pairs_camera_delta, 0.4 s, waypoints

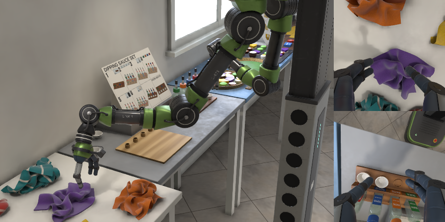R 264 -146 2374, 0 92 40, -17 39 -90, 70, tips 0 -44 146, 12 43 146, -12 43 147. L -296 247 1615, 4 90 43, -35 42 -84, 70, tips 0 44 145, 12 -43 146, -12 -42 146. Base. Camera 968, -1 -92 -40

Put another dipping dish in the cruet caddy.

R: position x=+56 y=-29 z=-61 rotation rx=+0.8 ry=+9.3 rz=+3.3 grip=+1 thumb thumb_x=+0 thumb_y=+0 thumb_z=+0 index index_x=+0 index_y=+0 index_z=+0 middle middle_x=+0 middle_y=+0 middle_z=+0 | L: position x=-10 y=+6 z=-3 rotation rx=-0.2 ry=-0.7 rz=+0.2 thumb thumb_x=+0 thumb_y=+0 thumb_z=+0 index index_x=+0 index_y=+1 index_z=+0 middle middle_x=+0 middle_y=+0 middle_z=+0
